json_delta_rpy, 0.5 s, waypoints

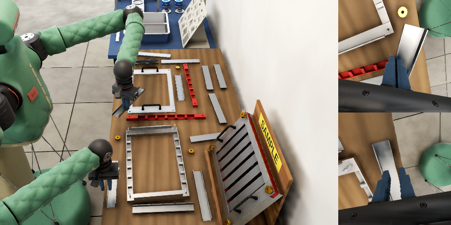R 520 -429 61, 0 0 -100, -100 -6 0, 17. L 566 -33 137, -1 0 -100, -89 46 1, 1. Base. Camera 746 -1233 1154, 1 75 -66, 100 0 2

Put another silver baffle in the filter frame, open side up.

{"right": {"position": {"x": -0.1, "y": 0.1, "z": 0.3}, "rotation": {"roll": 0.0, "pitch": -0.1, "yaw": 0.0}}, "left": {"position": {"x": 39.6, "y": -57.0, "z": 3.9}, "rotation": {"roll": -0.3, "pitch": -0.2, "yaw": -35.8}, "grip": 0.00}}
